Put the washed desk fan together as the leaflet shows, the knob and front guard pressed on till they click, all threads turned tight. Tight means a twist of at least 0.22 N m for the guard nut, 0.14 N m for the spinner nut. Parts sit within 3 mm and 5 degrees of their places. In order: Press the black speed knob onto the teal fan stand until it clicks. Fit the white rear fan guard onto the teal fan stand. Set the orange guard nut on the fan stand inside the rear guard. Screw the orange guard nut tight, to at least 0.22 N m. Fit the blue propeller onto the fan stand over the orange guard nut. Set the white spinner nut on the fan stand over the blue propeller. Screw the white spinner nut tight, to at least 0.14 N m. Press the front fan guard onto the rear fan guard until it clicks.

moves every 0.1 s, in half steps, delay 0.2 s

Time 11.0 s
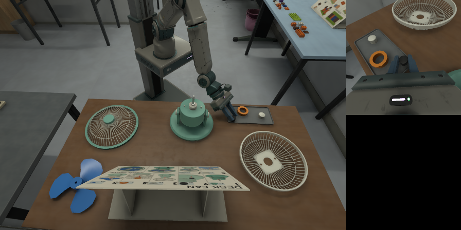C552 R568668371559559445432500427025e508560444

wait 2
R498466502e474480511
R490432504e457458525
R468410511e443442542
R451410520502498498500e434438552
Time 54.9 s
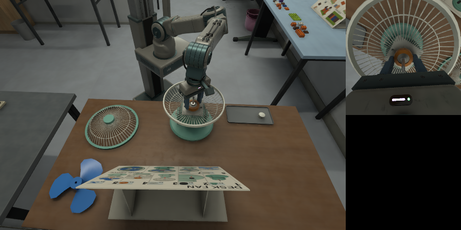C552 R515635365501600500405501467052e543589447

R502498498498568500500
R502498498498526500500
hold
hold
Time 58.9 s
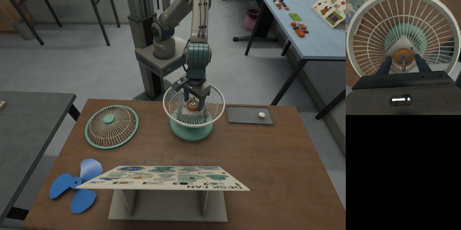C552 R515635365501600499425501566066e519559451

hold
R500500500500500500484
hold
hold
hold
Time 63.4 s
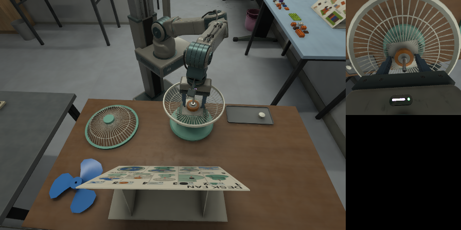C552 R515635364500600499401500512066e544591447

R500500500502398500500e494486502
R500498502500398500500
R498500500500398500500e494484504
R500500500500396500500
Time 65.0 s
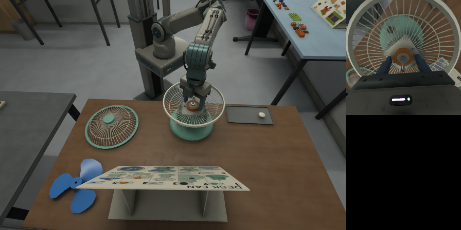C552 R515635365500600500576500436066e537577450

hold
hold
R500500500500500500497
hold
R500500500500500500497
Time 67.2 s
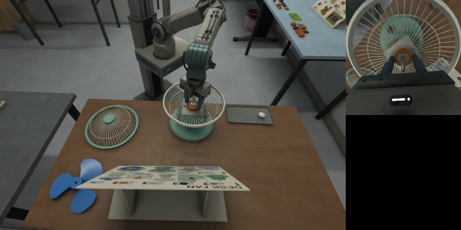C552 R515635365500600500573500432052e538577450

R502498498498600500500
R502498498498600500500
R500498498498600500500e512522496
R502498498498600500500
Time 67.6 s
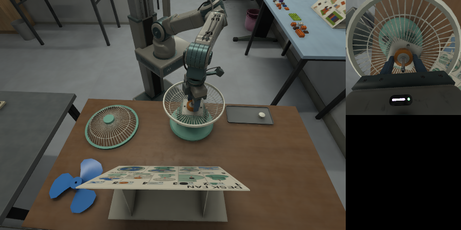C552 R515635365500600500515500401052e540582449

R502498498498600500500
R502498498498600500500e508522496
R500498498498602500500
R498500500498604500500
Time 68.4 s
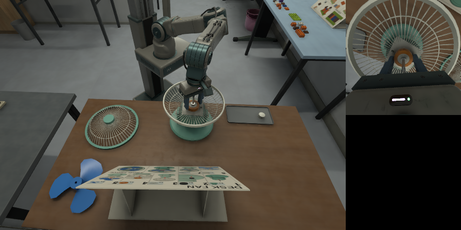C552 R515635364500600500406500467054e543590447

R500500502500504500506
hold
hold
hold
hold
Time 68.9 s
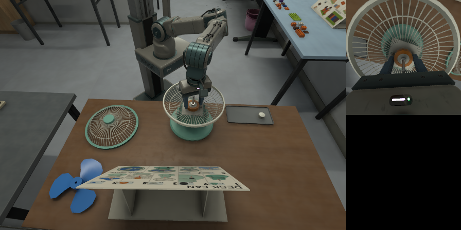C552 R515635365500600500404500473053e543590447

R500500502500500500515
hold
R500500500
hold
hold
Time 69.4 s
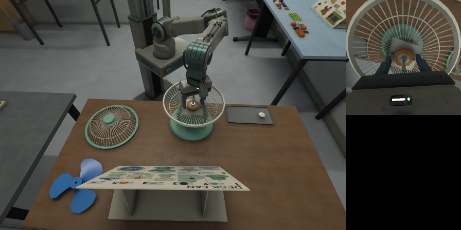C552 R515635365500600500404500473068e543590447

hold
R500470500
R498438498e484476498
R488414494496502502500e478468497
R474414487492506502500e472466493
R445436474486510504500e470476487
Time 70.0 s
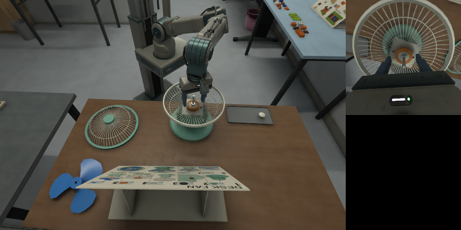C552 R514625364500600499404499473068e540586447

R413466461482514507496e467490477
R401490453478514507500e471502473
R396500451478514505500e471506475
R399510453476514505500e471510471
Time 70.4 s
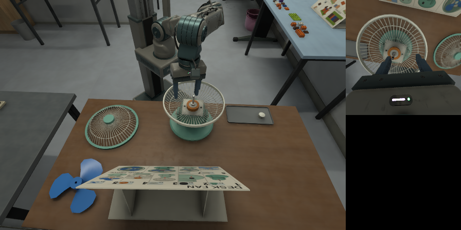C552 R501616358496599489402494481064e534582443

R397518453476514505500e473514471
R401522453476514505500e473518471
R401524453476514505500e471520469
R403530453476514505500e469522469
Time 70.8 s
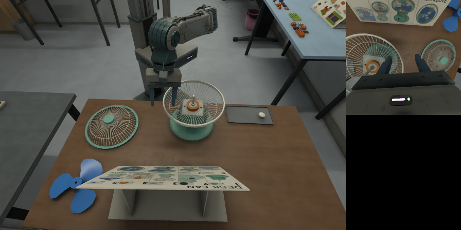C552 R480618348491596473401489492064e527585436

R403532453476514505500e467524469
R405534455476512503500e463526469
R405538455476512503500e461526469
R407542455474514501500e461528471
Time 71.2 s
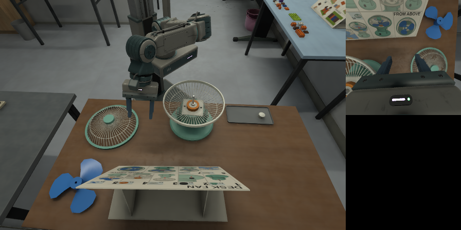C552 R460624338485590459401486505064e520590430

R407542455474514501500e457532469
R409546455474512501500e453534469
R411548455474510501500e451534471
R413550455474510501500e447538472
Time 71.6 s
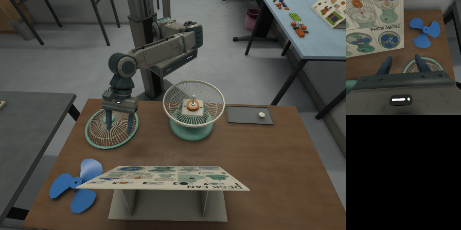C552 R440632329480582446402487517064e510596423

R415550455474512499500e443542472
R417554455474510499500e439542474
R416554453474510499500e435544478
R420556452474510499500e433550480
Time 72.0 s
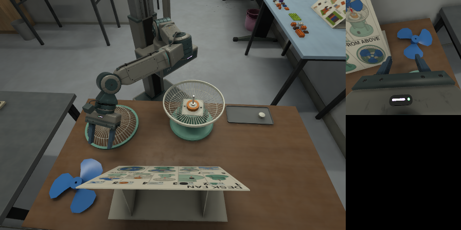C552 R421642319475571434404491526064e498604417

R426556452474508497500e429552484
R445546458478506499500e440546488
R463530465484504498500e454538493
R485514478e472518497
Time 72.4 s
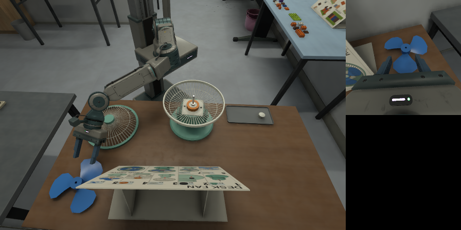C552 R405654309472559424406498534064e484614414

R496506492
hold
hold
hold
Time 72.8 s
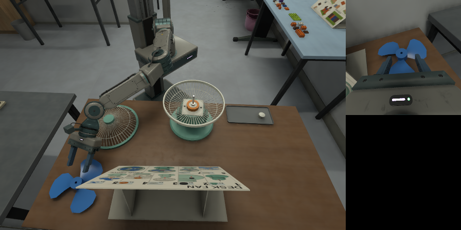C552 R401656306471555422406500535064e480616414

hold
hold
R497508478
R495514458
R493520456
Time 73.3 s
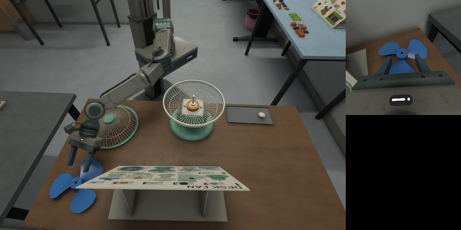C552 R402657304471555422406500535064e479617414

R493520464
R495520474
R493522482
R496522486
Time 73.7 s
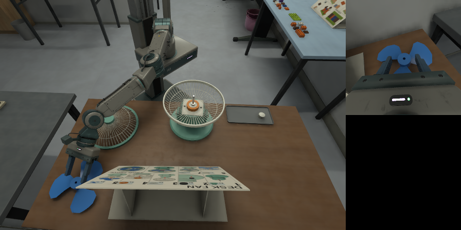C552 R400661296471555422406500535064e467622414

R496522488
R498516492
hold
hold
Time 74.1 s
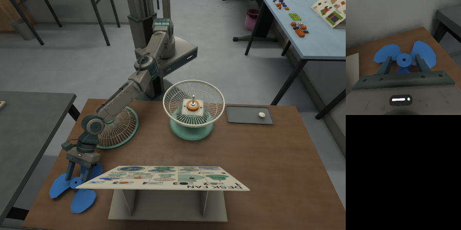C552 R399665294471555422406500535064e461626415

hold
R500500500500500500460
R500498500500500500460
R500500500500500500460
R500500500500500500490
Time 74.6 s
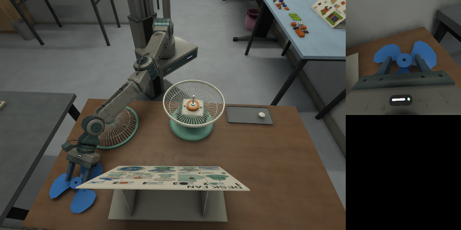C552 R399665294471555422406500535047e461626415

R500500500500500500490
R500500500500500500490
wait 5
R500468502500498500500
R500434502500496500500
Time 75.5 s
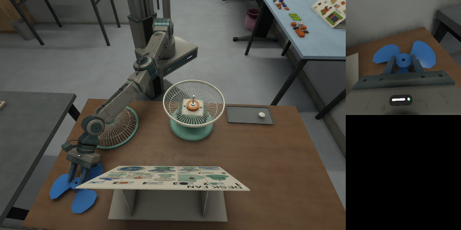C552 R399665294471555422406500535042e461626415

R500404510500494500500e516452498
R503398518500492500500
R505392526500490500500
R505392536500490500500
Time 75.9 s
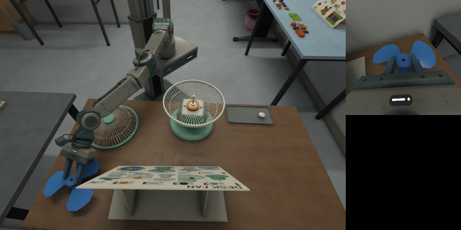C552 R399649296474555420405500531042e464617415

R509400546500490500500e542430507
R518406553500490500500e552432510
R526410561500490500500e558430514
R532414567500490500500e561426520
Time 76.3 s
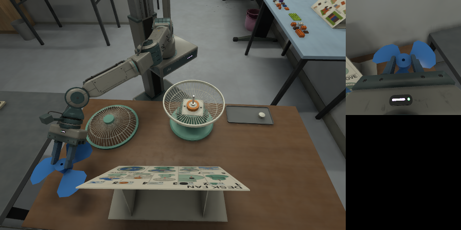C552 R401630303480555419403500525042e473602416

R538426571502490500500e563432524
R546434575502488500500e565436528
R556442576502488500500e571438534
R564450576500490500500e573442538
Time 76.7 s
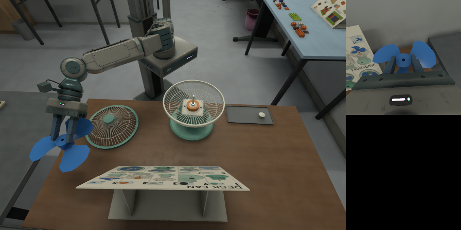C552 R408613318486554417401500517042e487587421

R570458576500490500500e575446544
R574466576502490500500e576450548
R580472574502490500500e576456552
R586480571502490500500e576460556
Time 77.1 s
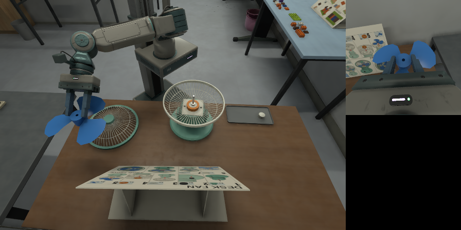C552 R422603334492554416400500509042e503575430

R588486569502488500500e576466560
R590488567502488500500e574470562
R592494563500490500500e574478566
R596498561500490502500e574484568
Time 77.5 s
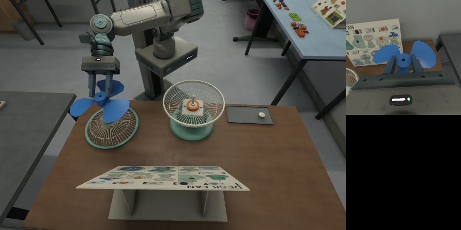C552 R439599349499554416400500501042e518568442

R596500559500490500500e572488570
R598504557502488500500e568494570
R598508555502488500500e568502572
R600510553500490502500e566508576
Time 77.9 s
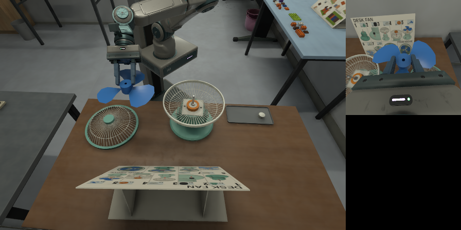C552 R461599363506554416400500493042e534565457

R602512551500490500500e566512578
R602514549500490500500e562518578
R601518545500488500500e558524576
R601522543500488500500e554528578
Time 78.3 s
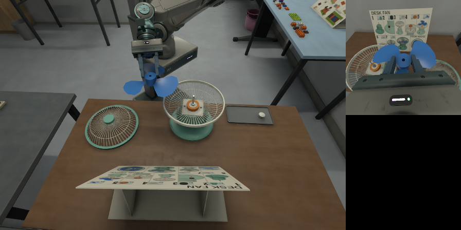C552 R480602373511554417401500487042e547567473

R599524541502490500500e550530578
R595524539502490500500e544532577
R575522530500492500500
R551520518500494500500
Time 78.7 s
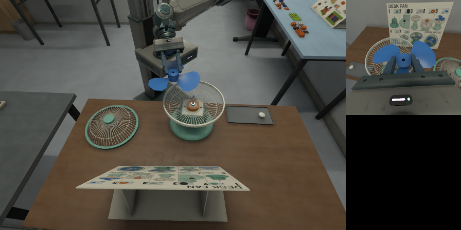C552 R501606382517555418402500479042e558574489

R524512509
R510504504500498500500
hold
hold
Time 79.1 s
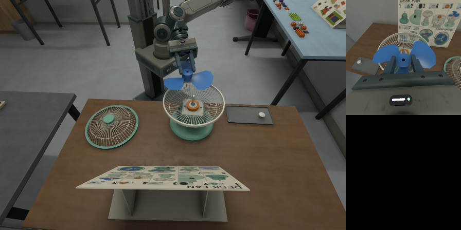C552 R510610386520555419403500476042e561576495

hold
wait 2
R505500472
R512502444e497508458
R516504423e496514446
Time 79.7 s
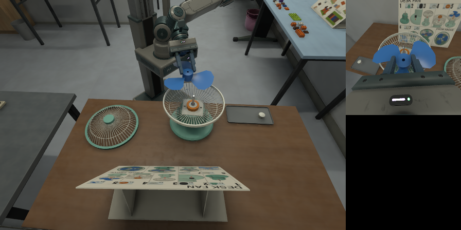C552 R511609384521555419403500475042e560576494

R518504423e494514448
R516502429e493512452
R514504442
R509510466
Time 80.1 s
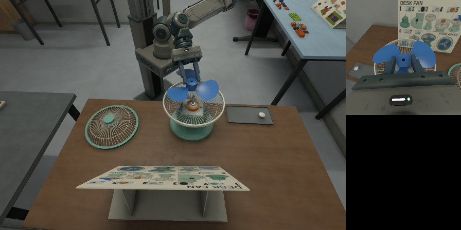C552 R514610368521555419403500475042e559579483

R504516488
R500520500
R498520502
R498512500
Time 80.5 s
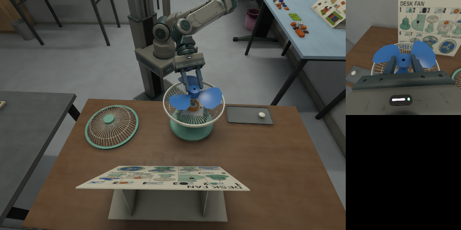C552 R515613364521555419403500475042e559581479

hold
hold
hold
R500516502e506514496
R500534502
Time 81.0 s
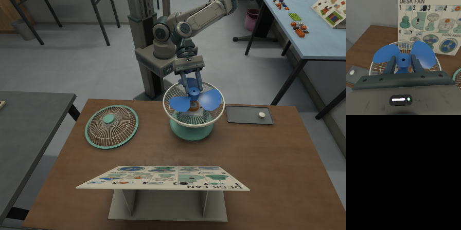C552 R515615364521555419403500475042e559581479

R500540500
R498534500
R498526500
R500520500
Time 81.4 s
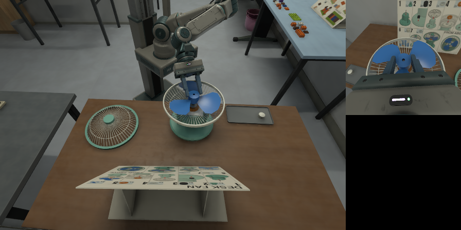C552 R515622364521554419403500475042e561585478

hold
hold
hold
R500502500500500500518
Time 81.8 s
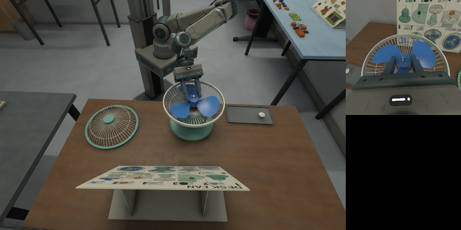C552 R515625364521554419403500475042e561586477

hold
hold
hold
hold
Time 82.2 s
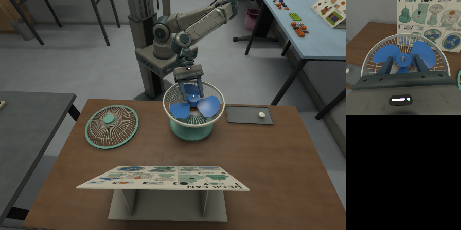C552 R515625364521554419403500476060e561586477

hold
R498470516e498488514
R505444530500496500500e497470532
R541438537500488500500e502468550
R583454535502480500488e506478560
R611472533502476500500e512490562
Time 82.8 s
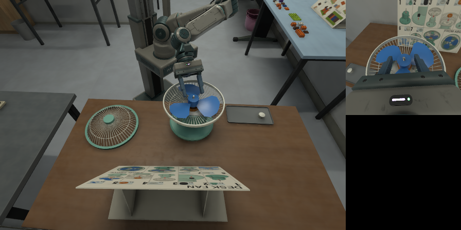C552 R518616368524554419404500472060e561582483

R615486528500476500500e512498558
R617500524500476500500e514508550
R619510524500476500500e513514542
R617520522500474500500e513516534
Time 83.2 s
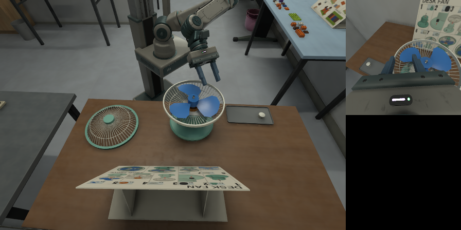C552 R539613374535555424409500458048e563581495

R613532521502474500500e513520526
R609546517502476500500e515528518
R603556517500476500500e514534512
R594570513500476500500e516540502
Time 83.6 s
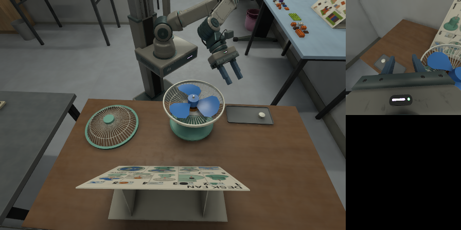C552 R563618379548556432418500442048e566586501

R584580509500476500500e516544492
R572590506500476500500e515550482
R562598504500474500500e513554472
R550604498502476502500e513562466
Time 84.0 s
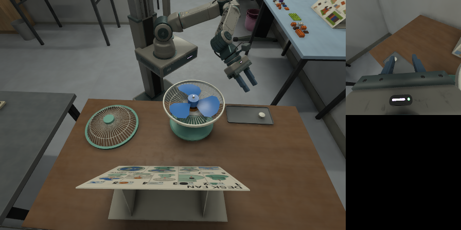C552 R582633381559556441429500429048e570595500

R540604495502478500500e509562458
R530588495500480500500e505552464
R518564495500484500500e501538468
R508534498e502524486
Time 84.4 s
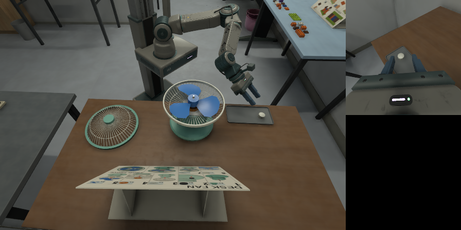C552 R593656381568557453444500417048e572607492

Re500508494
hold
hold
hold
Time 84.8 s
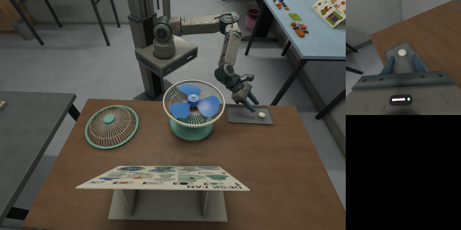C552 R595661381570557456447500415048e572610490

hold
hold
R516506492500488500500
R533512483500478500500
R537518479500480500500e493520458
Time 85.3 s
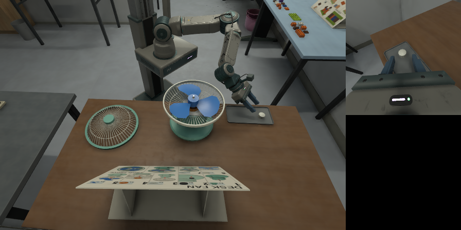C552 R597661380572557460451500413048e571610489

R530518485500486500500
R522520489500492500500
R516522492500496500500
R514522494
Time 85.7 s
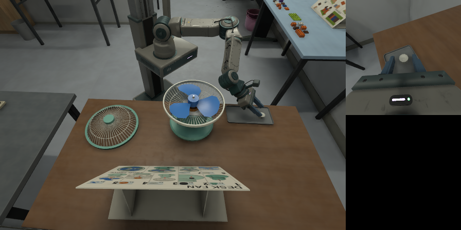C552 R602665376575557466459500409048e570614481

R512522496
R506514498
hold
hold
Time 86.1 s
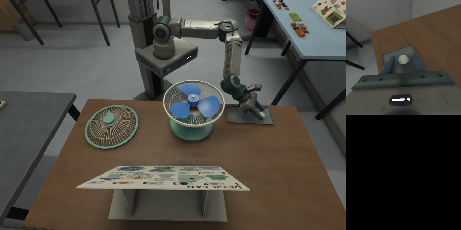C552 R605669376575557467460500408048e570616480

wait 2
R500500500500500500460
R500500500500500500460
R500500500500500500461
hold
